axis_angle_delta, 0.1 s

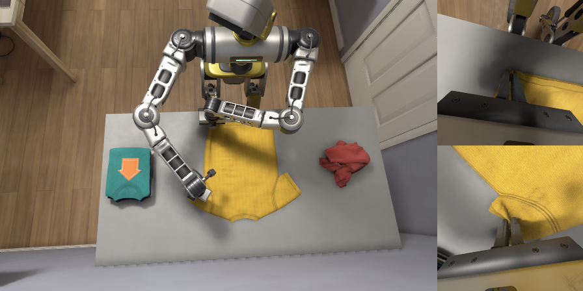R 548 -198 814, 0 -1 -100, 54 84 0, 7. L 251 -126 814, 0 -1 -100, 0 100 -1, 6. Base. Camera 638 -154 1902, -26 5 -96, 5 100 4

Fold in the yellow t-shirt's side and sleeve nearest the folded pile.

right position: 0.0 0.1 -0.3; rotation: 0.53 0.73 0.43 0.2; gripper: 0.8
left position: 0.1 0.1 -0.3; rotation: 1.00 0.02 0.07 0.3; gripper: 0.8
base: 0.0 0.0 0.0
